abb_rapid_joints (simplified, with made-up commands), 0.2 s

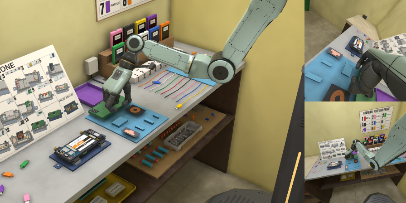R joints -18 17 87 32 -88 -61, 546 272 52, -1 -2 -100, 14 99 -2, 16, tips 22 32 129, 23 82 131, 8 52 89, -13 49 79. Torso joints 682. Camera -282 1248 874, 48 -70 -52, -82 -57 1
MoveAbsJ [-17.8,17.1,86.9,32.2,-87.6,-60.8], v10, fine, tool0;
g_MoveTo 16.0;
Set_thumb [21.6,31.9,128.6];
Set_index [22.9,81.6,130.6];
Set_middle [8.1,52.4,89.5];
Set_ring [-13.3,48.8,79.5];
Set_torso [681.7];

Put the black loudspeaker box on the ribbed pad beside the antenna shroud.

MoveAbsJ [-23.4,20.1,82.7,30.1,-83.8,-57.0], v300, fine, tool0;
g_MoveTo 14.1;
Set_thumb [22.6,31.2,128.6];
Set_index [23.6,78.2,130.6];
Set_middle [8.1,52.4,89.3];
Set_ring [-13.3,49.0,79.2];
